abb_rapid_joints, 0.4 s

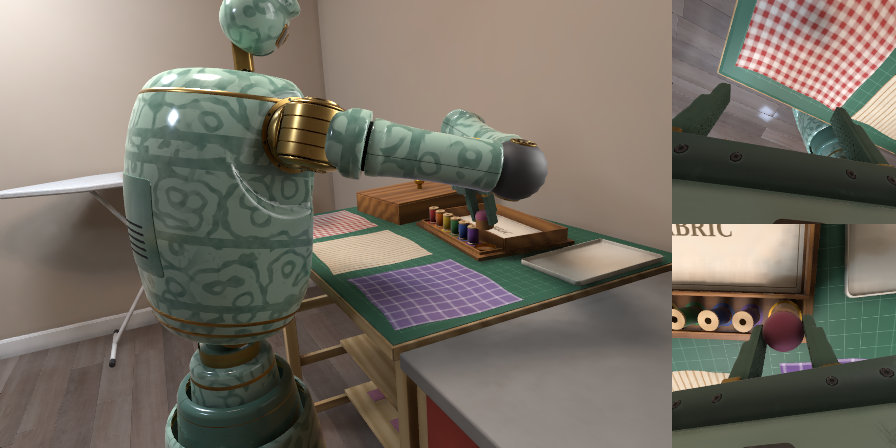R joints 83 44 -70 108 102 -116 105, 554 -214 870, 26 -5 -96, -13 -99 2, 40. L joints 65 79 -37 125 143 -135 94, 397 375 948, 0 0 -100, 0 -100 0, 110. Torso joints 228. Base. Camera -301 -858 1164, 55 79 -26, 80 -59 -8
T_ROB_R: MoveAbsJ [82.7,43.6,-70.2,107.5,101.7,-115.9,104.5], vmax, fine, tool0;
T_ROB_R: g_MoveTo 39.8;
T_ROB_L: MoveAbsJ [64.6,78.7,-37.4,125.1,142.9,-134.7,93.7], vmax, fine, tool0;
T_ROB_L: g_MoveTo 110.0;
Set_torso [228.1];
Set_base [0.0,0.0,0.0];

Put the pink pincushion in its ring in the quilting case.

T_ROB_R: MoveAbsJ [78.9,43.1,-70.6,106.8,96.4,-112.4,102.7], vmax, fine, tool0;
T_ROB_R: g_MoveTo 37.9;
